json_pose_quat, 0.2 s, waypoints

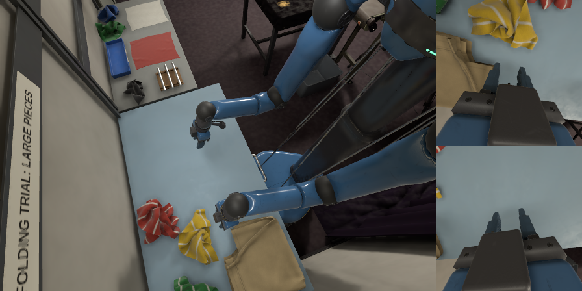R 541 -219 959, 27 1 -96, 0 -100 -1, 41. L 565 137 955, 27 1 -96, 0 -100 -1, 40. Base. Camera 567 207 1826, -11 -39 -91, -93 35 -4
{"right": {"position": [0.541, -0.219, 0.959], "rotation": [0.005, -0.990, 0.001, -0.137], "gripper": 0.041}, "left": {"position": [0.565, 0.137, 0.955], "rotation": [0.006, -0.991, 0.000, -0.136], "gripper": 0.040}, "base": [0.000, 0.000, 0.000]}

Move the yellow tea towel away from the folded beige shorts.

{"right": {"position": [0.540, -0.217, 0.960], "rotation": [0.003, -0.990, 0.001, -0.139]}, "left": {"position": [0.564, 0.140, 0.955], "rotation": [0.004, -0.991, 0.000, -0.137]}, "base": [0.007, -0.009, -0.016]}
